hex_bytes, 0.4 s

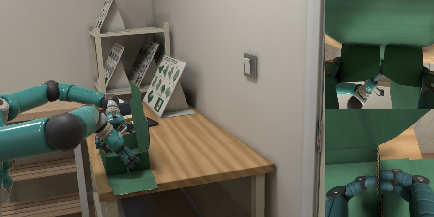R -122 506 1244, 57 81 15, 24 2 -97, 0, tips 0 -10 129, 12 6 130, -12 6 130. L -204 494 1443, 19 48 -86, 97 1 22, 126, tips 0 84 139, 12 -79 143, -12 -80 141. Base. Camera 539, -2 25 97, 100 6 0

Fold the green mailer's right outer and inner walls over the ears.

800800800800800800E5D8007B180480088A80480085D8088008008008008008000008007E980280081C80180081280F800800800
